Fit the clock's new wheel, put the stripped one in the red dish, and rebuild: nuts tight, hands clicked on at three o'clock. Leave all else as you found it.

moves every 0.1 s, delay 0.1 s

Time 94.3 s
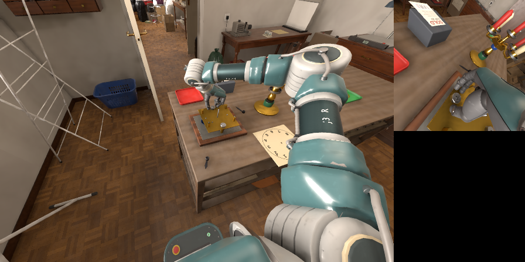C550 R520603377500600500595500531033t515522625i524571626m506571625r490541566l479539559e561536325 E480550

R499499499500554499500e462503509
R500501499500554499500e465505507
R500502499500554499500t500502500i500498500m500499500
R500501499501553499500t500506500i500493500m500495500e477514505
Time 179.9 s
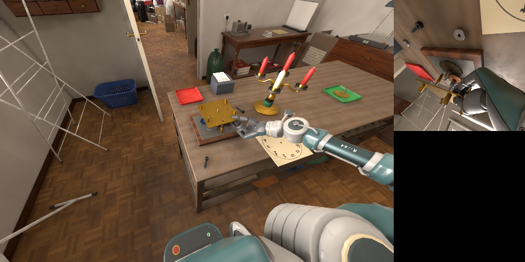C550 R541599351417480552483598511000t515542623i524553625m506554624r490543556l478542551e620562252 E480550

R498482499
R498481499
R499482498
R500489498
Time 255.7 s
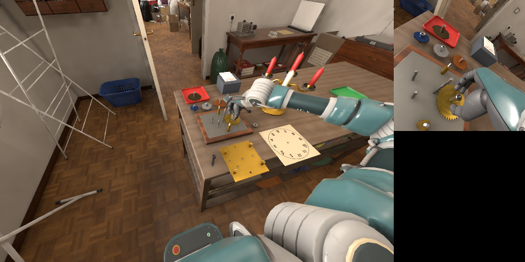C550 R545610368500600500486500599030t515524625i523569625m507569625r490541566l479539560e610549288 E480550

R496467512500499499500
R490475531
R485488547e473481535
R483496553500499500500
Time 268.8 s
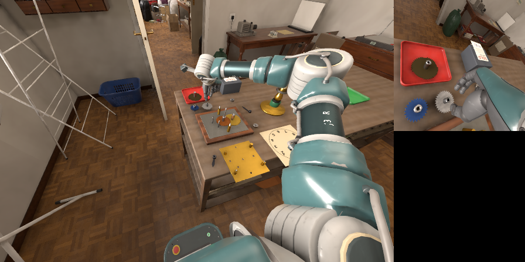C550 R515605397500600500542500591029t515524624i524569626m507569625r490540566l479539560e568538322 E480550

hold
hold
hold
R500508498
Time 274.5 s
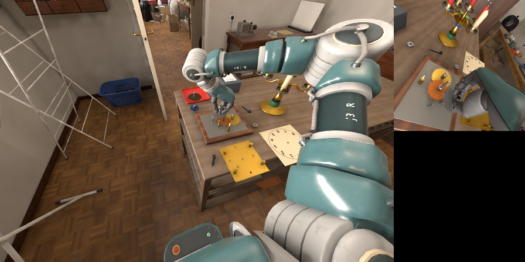C550 R525594355500600500599500510007t516534624i524555625m507556625r490543556l478542551e571527318 E480550

hold
hold
hold
R501501501
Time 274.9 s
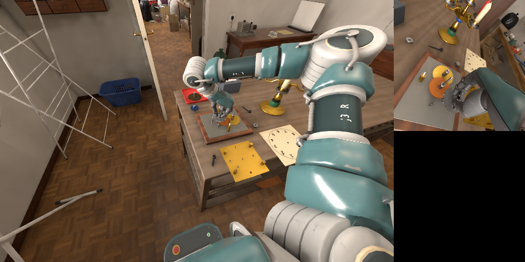C550 R525596355500600500600500510007t516534624i524555625m507557625r490543556l478542551e571527318 E480550

R503503502
hold
R501500499
R500501499
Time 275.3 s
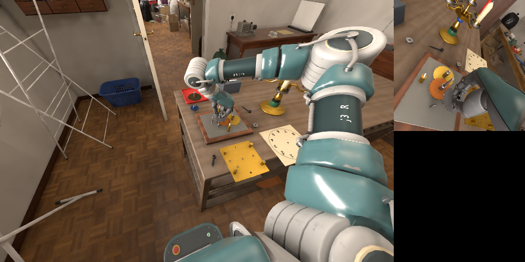C550 R526597356500600500600500510007t516534624i524555625m507557625r490543556l478542551e571528318 E480550

R499503499
R499504499
R499504498
R500504498
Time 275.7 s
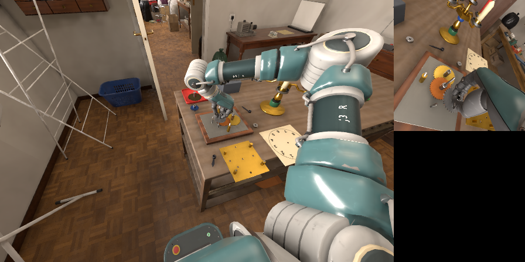C550 R526599356500600500600500510007t516534624i524555625m507557625r490543556l478542551e571529319 E480550

R500503498
R499502499
R499500499
hold
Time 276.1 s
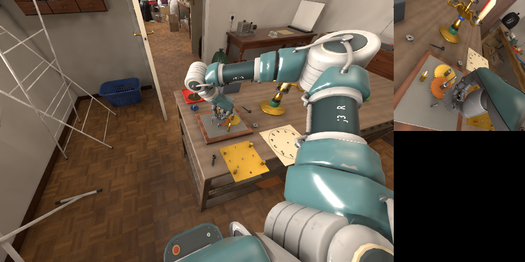C550 R526601356500600500600500510007t516534624i524555625m507556625r490543556l478542551e571529319 E480550

Rt499511497
hold
R499501498
R499504499
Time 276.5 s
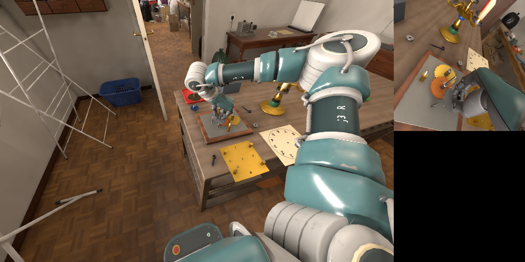C550 R526601356500600500600500510007t515534624i524555625m507557625r490543556l478542551e571529319 E480550

R500508499
R500510499
R499511498
R499511498
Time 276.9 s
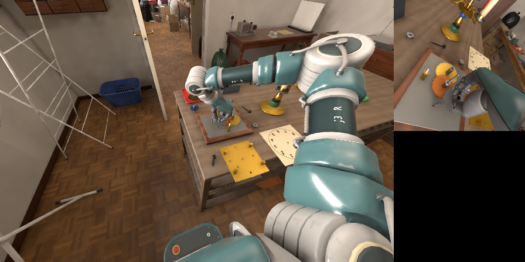C550 R526604356500600500600500510007t515534624i524555625m507557625r490543556l478542551e571531319 E480550

R499510499
R500508499
R500506499
R500505498
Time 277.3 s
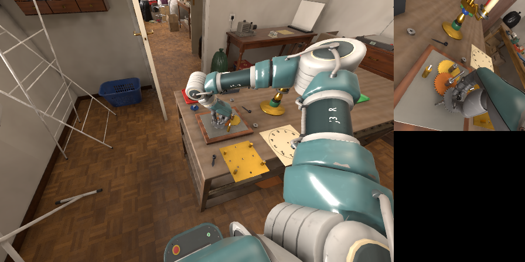C550 R526609356500600500600500510007t515534624i524555625m507557625r490543556l478542551e570533320 E480550

R499503498
hold
hold
R500499499
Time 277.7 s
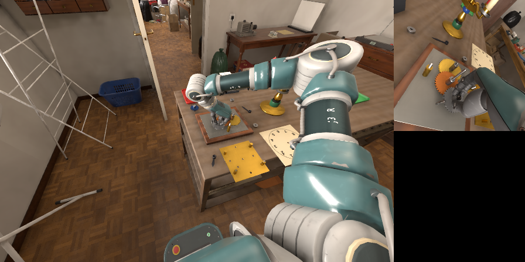C550 R526610355500600500600500510007t515534624i524555625m507557625r490543556l478542551e570534321 E480550

hold
hold
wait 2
R500499498
hold
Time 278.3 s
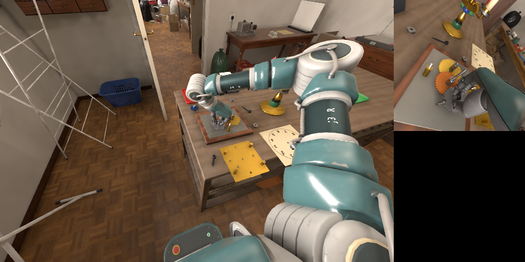C550 R526610356500600500600500510007t515534624i524555625m507557625r490543556l478542551e570534320 E480550

R500499499
hold
Rt500506498i500498499m500497499
Rt500501500i500501500m500499500
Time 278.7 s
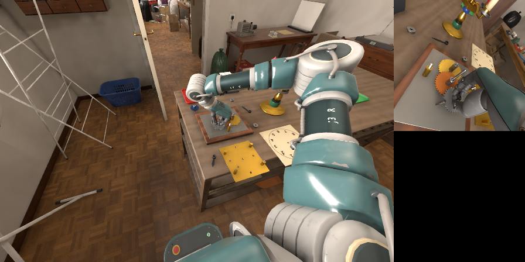C550 R526610356500600500600500510007t515534624i524555625m507556625r490543556l478542551e570534320 E480550

Rt500499500m500501500
Rt500499500i500502500m500502500
Rt500498500i500502500m500503500
Rt500498500i500503500m500503500
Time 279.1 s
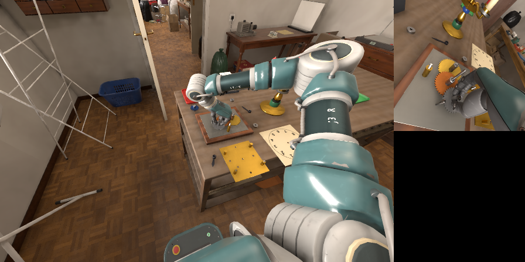C550 R526610356500600500600500510011t515531625i524557625m507558626r490543556l478542551e570534320 E480550

Rt500493499i500510500m500509499r500498504l501498502
Ri500510500m500509499r500499503l500499503
Rt500496500i500508500m500507500r500498507l500498506
Rl500499504
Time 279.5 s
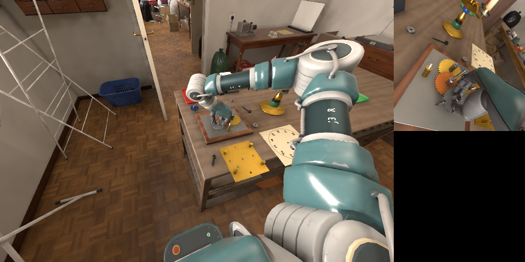C550 R526610356500600500600500510027t515525624i524567625m507567625r490542559l478540553e570534320 E480550

Rr500500504
Rr500500502l501500502
Rr500500502
Rl500500502
hold
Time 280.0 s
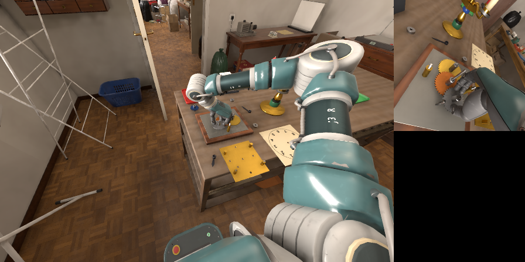C550 R526610356500600500600500510029t515525625i524569625m507569625r490541565l479539558e570534320 E480550

Rl500500501
hold
R500492498e500493498
R500477498500499500500r500499501e503488495
R497469501500492500500e504486494
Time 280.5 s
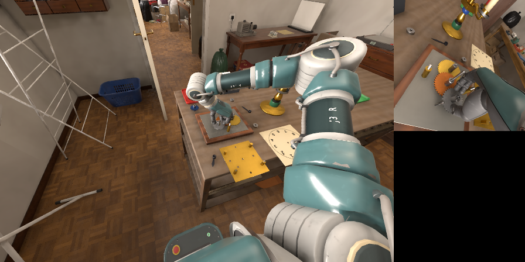C550 R526608355500600500599500510029t515525625i524569625m507569625r490541565l478539559e570532320 E480550

R494473506500481500500
R488484512500473500500
R483493518500471500500
R480498523500470500500
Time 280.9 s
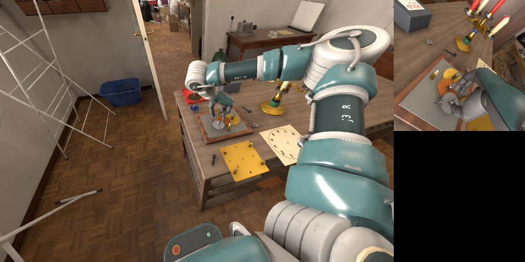C550 R523598360500600500592500538029t515525625i524568625m507569625r490540566l479539559e572528318 E480550

R478500525501470500500
R478500524501470500500m500501500
R478499523500470501500
R479499523500470501500e500501500
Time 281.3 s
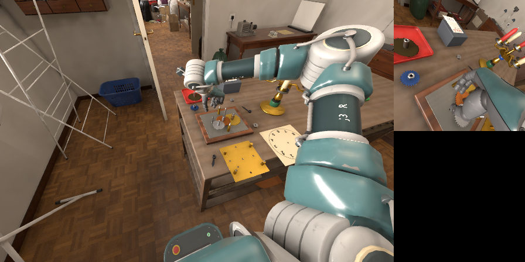C550 R514598370501600500568500574029t515525625i524568625m507569625r490540566l479539559e570527318 E480550

R479500523501471501500
R479501523501471501500
R479503523501470501500
R479504523501470501500
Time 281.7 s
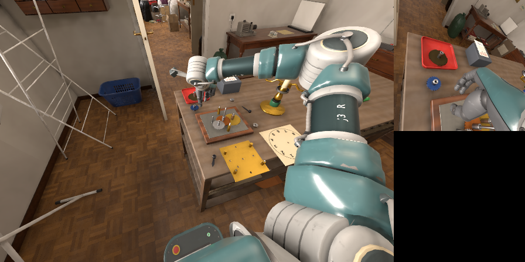C550 R506598381501600499531500595029t515525625i524568625m507569625r490540566l479539559e570528319 E480550

R479506523500471501500
R482510520500474500500
R486513515501480501500
R491511508501488501500
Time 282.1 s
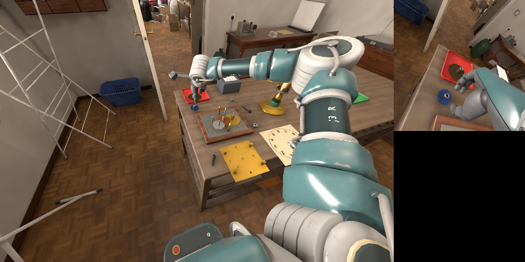C550 R498602390501600500491501600029t515525625i524569625m507569625r490540566l479539559e569532321 E480550

hold
R499500500
hold
R500500499500500500500
hold
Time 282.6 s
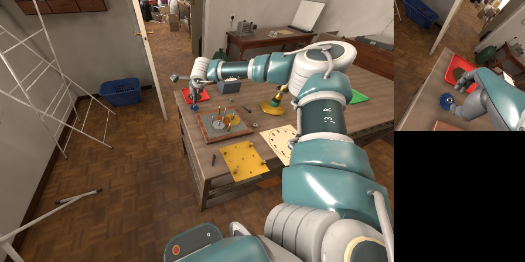C550 R497604392500600500484500599029t515525625i524569625m507569625r490540566l479539559e568534322 E480550

hold
R499508499
R499516500
R499518500e496506503
R499515499e497504502
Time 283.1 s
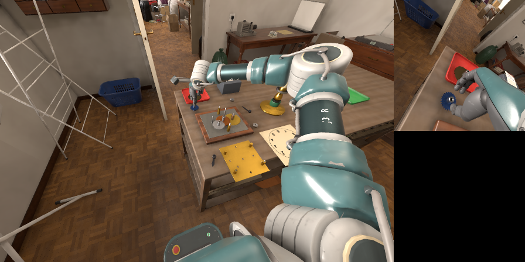C550 R497609392500600500484500599029t515525625i524569625m507569625r490540566l479539559e567536322 E480550

R500514498
R500513498
R500507499
hold
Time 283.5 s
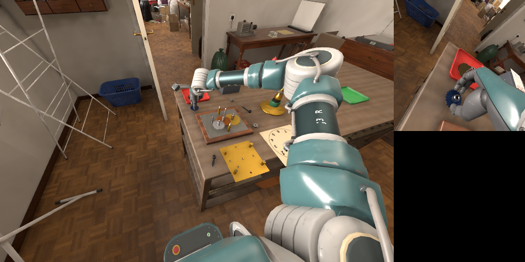C550 R497614392500600500484500599029t515525625i524569625m507569625r490540566l479539559e566538323 E480550

hold
Rt500504500i500498500m500497500
Rt500506500i500496500m500495500
Rt500506500i500496500m500495500
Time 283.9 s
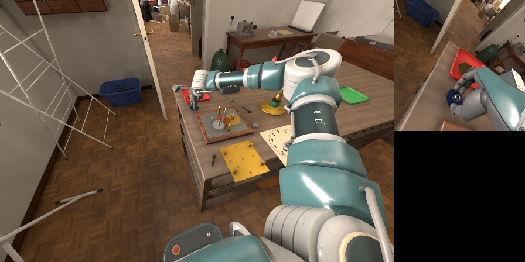C550 R497615392500600500484500599026t515527625i524568625m507568625r490540566l479539559e566539323 E480550

Rt500505500i500496500m500495500
Rt500505500i500496500m500495500
Rt500505500i500496500m500495500
Rt500505500i500496500m500495500
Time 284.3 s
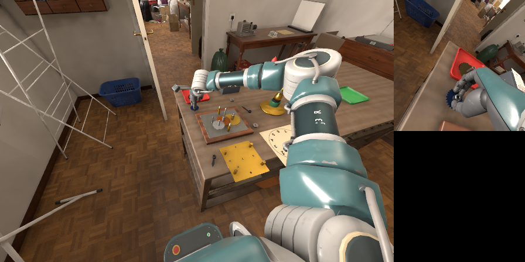C550 R497615392500600500484500599013t515533625i524562625m507561625r490540566l479539559e566539323 E480550

R499500499t500501500i500496500m500495500
Ri500495500m500500499
Rt500500499i500495500
Ri500497500
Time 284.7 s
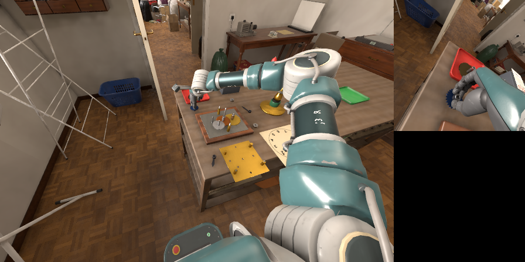C550 R497615392500600500484500599010t515533625i524557626m507559625r490540566l479539559e566539323 E480550

Rt501507498i499499499m500495499r500500499
Rt501511498i499498499r500500497l500500498
Rt501509498i499499499
Rt501509498i499497499r500500497l501500497
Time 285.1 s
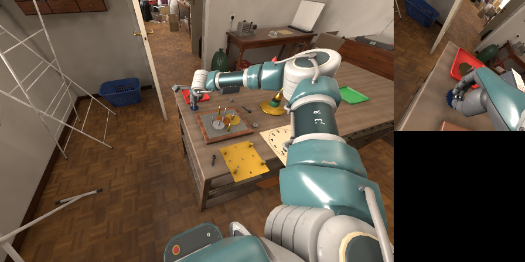C550 R497615392500600500484500599008t515535625i524557626m507559626r490540564l478539558e566539323 E480550

Rm499495498r500500497
R500499499r500500497l501501498
R500496499r500500497l500500498
R500493499i499496498m500495498r500500497l500500498
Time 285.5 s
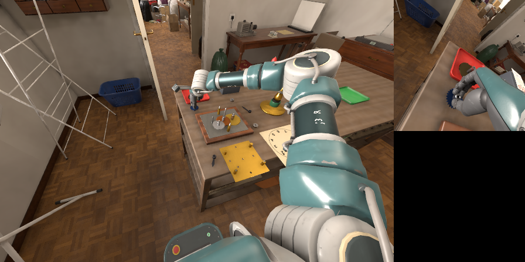C550 R497615392500600500484500599008t515535625i523558626m506558626r491540561l479540555e566539323 E480550

R499491499t500509497l500500498
R499489498r500501498l500501498
R499485498m500494498l500501498
R499483499t500510497i499495499r499501499
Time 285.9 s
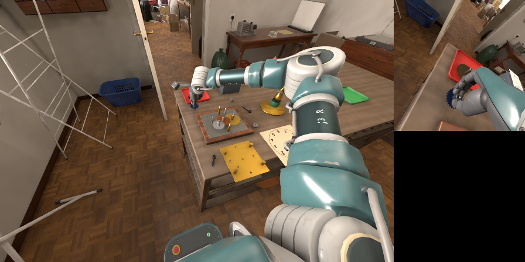C550 R497611392500600500484500599008t515535625i523558625m506558626r491540558l479540553e567537323 E480550

R499488499t500511497m499493497r499501499l500501499
Rl500501499
Rr500501499
Rr500501499
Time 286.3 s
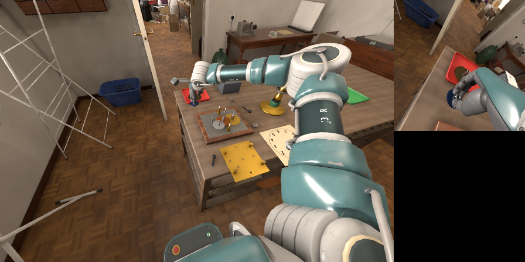C550 R497608392500600500484500599007t515535625i523557625m506558626r490541557l478542551e567536322 E480550

hold
hold
hold
R499499498
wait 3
R507488489500498500500
R514476479500496500500
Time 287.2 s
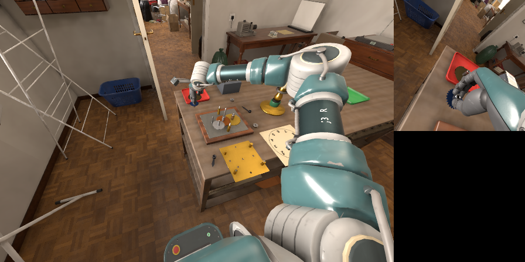C550 R497607392500600500483500599007t515536625i523557625m506558626r490542556l478542551e567536322 E480550

R521468471500495501500
R524469467500494500500
R526475464500494500500e539496474
R528483461500494500500e540501471
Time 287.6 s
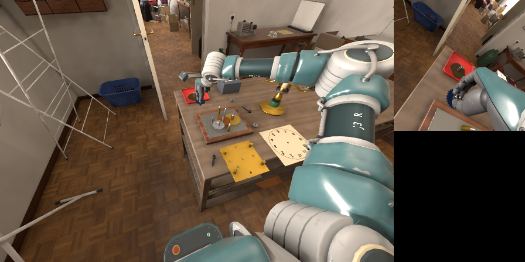C550 R506595380500600501476499597007t515536625i523557625m506558626r490542556l478542551e581532314 E480550

R529489460499494500500e540508469
R528494462499495500500t499510497m500493496r500501499e536513470
R519505473499497500500
R509514486
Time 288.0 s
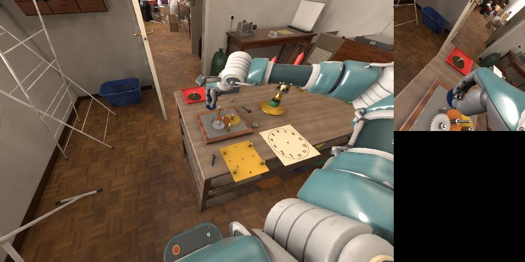C550 R517591364499600500469499595007t515535625i523557625m506558625r490542556l478542551e597535302 E480550

R502513495499499499500
hold
R499500499
hold
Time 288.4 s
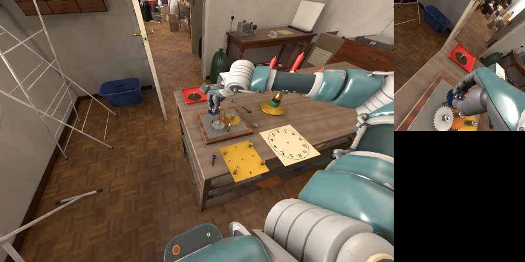C550 R519596362500600500467500595007t514535625i523557625m506558625r490543556l478542551e600537299 E480550

hold
R500502498
R500504497
R500503497
hold
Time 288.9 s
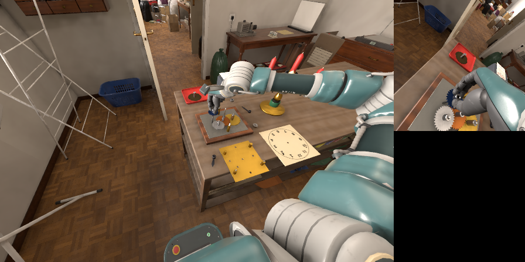C550 R519597362500600499468501595007t514535625i523557625m506558625r490543556l478542551e600538299 E480550

R500501499
R500503499
R499504499
R499504498
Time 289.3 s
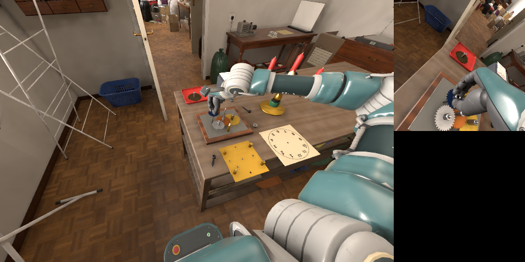C550 R519598362500600499468500595007t514535625i523557625m506558625r490543556l478542551e600538299 E480550

R499504498
R500504498
hold
hold
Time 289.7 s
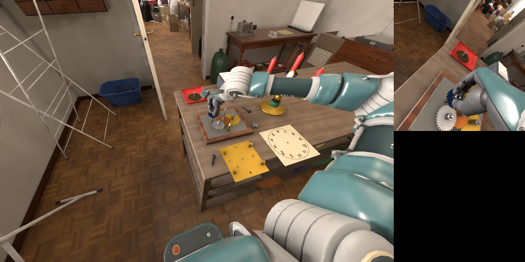C550 R519600362500600500468500595007t514535625i523557625m506558625r490543556l478542551e600539300 E480550

hold
R499502499
R499504499
R499507499
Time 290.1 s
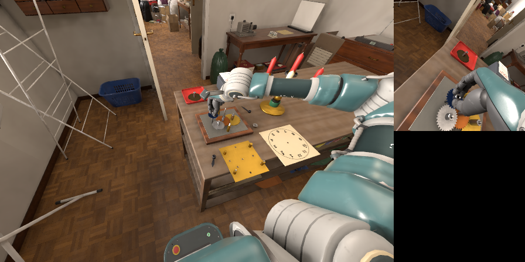C550 R519601362500600499468500595007t514535625i523557625m506558625r490543556l478542551e600539300 E480550

R499509498
R499512498
R500512499
R500510499
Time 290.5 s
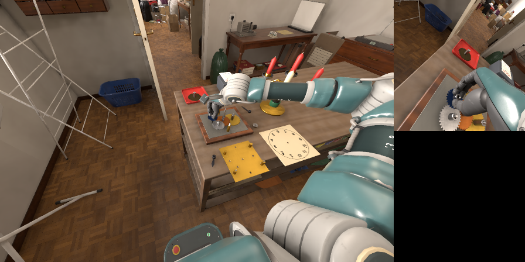C550 R519606362500600499467500595007t514535625i523557625m506558625r490543556l478542551e599540300 E480550

R500508498e501508500
R499507498
R500506499
hold
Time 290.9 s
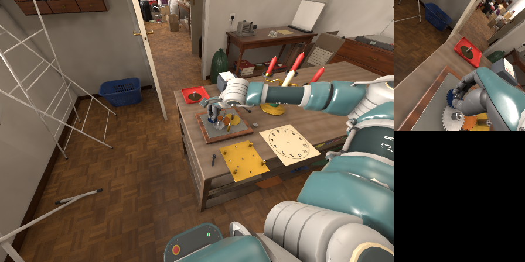C550 R519609362500600499467501595007t514535625i523557625m506558625r490543556l478542551e599542301 E480550

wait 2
R499500498t500505498i500498499m500496498
Rt500499500i500499500m500499500
Ri500501500m500501500
Rt500499500i500502500m500502500
Rt500498500i500503500m500502500
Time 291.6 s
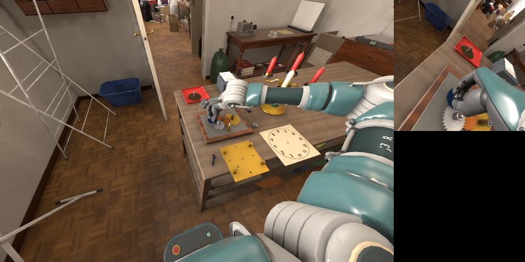C550 R519609362500600500468500595010t514534625i524558626m506560625r490543556l478542551e599542301 E480550

Rt500497500i500503500m500503500
Rt500490500i500508500m500509500r500500503l501498502
Rt501488500i500508500m500509500r500499503l501497503
R500499499t501490499m500505500r500498507l500498505
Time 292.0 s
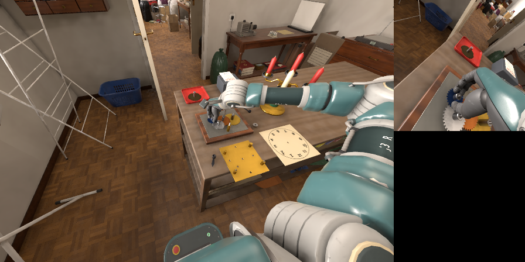C550 R519610362500600499468500595022t514528625i524564626m506566625r490542557l479541552e599542301 E480550

Rt501498500i500503500r500499504
Rt500502500
Rr500500502l501500502
hold
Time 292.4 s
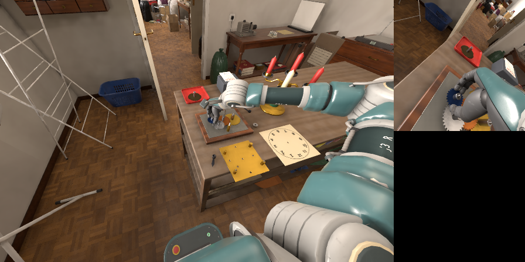C550 R519609362500600499468500595030t515524625i524569625m506569625r490541562l478539557e599542301 E480550

Rr500500502
Rr500500502l500500502
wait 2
R499482499r500499501
R499466499
R499462498
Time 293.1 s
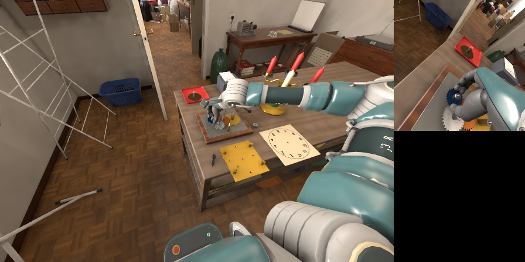C550 R519607362500600499468501595030t515524625i524569625m506569625r490541566l479539559e600542300 E480550

R499470498
R499482499
hold
hold
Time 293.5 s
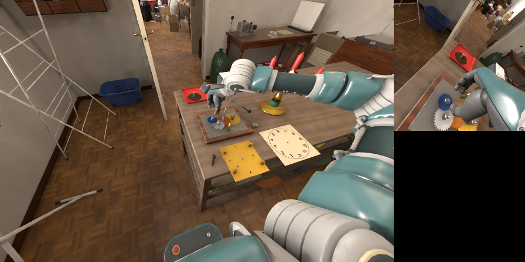C550 R519594362500600500468500595030t515524625i524569625m506569625r490540566l479539559e600539299 E480550

hold
R500500498
hold
R502496497498503503500t500506500i500495500m500495500
R505490495495507507500
R510489491492510510500t500502500i500498500m500498500
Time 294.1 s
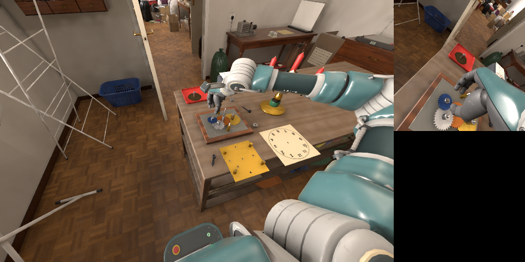C550 R519594362498600498469501595027t515526625i524568626m506568625r490540566l479539559e601539299 E480550

R515494486490511512500t500505499i500497499m500498499r500500499
R518499483490512512500t500501500i500499500m500499500r499500500
R519500482490512512500t500504499i500498500m500498500
R518500481491511512500t501507498i500496499m500497499r500501498l500501498
